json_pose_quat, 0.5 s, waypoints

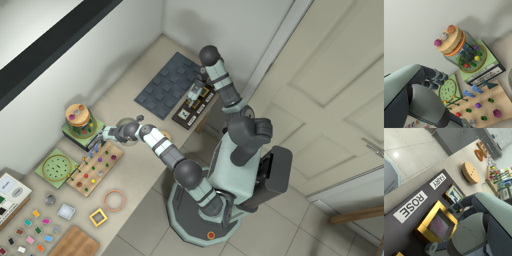R 295 -371 34, -1 1 -100, 30 95 0, 37, tips 12 7 105, 13 74 105, 6 38 52, -8 36 47. L 561 37 266, 0 0 -100, -100 0 0, 81, tips 13 10 103, 18 -89 104, 3 -89 105, -11 -90 102. Base. Camera 278 449 1526, -1 -41 -91, -95 -28 14
{"right": {"position": [0.295, -0.371, 0.034], "rotation": [0.004, -0.154, -0.988, -0.002], "gripper": 0.037, "thumb": [0.012, 0.007, 0.105], "index": [0.013, 0.074, 0.105], "middle": [0.006, 0.038, 0.052], "ring": [-0.008, 0.036, 0.047]}, "left": {"position": [0.561, 0.037, 0.266], "rotation": [0.000, -0.707, 0.707, 0.001], "gripper": 0.081, "thumb": [0.013, 0.010, 0.103], "index": [0.018, -0.089, 0.104], "middle": [0.003, -0.089, 0.105], "ring": [-0.011, -0.090, 0.102]}, "base": [0.000, 0.000, 0.000]}

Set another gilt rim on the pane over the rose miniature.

{"right": {"position": [0.294, -0.371, 0.034], "gripper": 0.038, "thumb": [0.011, 0.005, 0.105], "index": [0.014, 0.074, 0.105]}}
